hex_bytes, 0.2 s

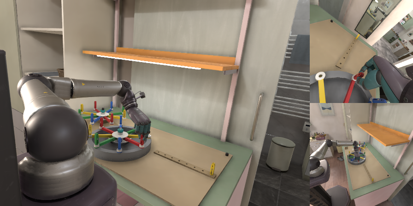R -26 383 822, 4 100 -2, 76 -4 -64, 0, tips 15 37 123, 16 59 125, 6 45 63, -10 42 56, -22 42 51. Base. Camera 483, 2 26 97, 100 -8 0

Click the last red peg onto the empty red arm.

8007FF7EF800800800FF27EB77382E7EE89283C800800800800800800800800800800800800
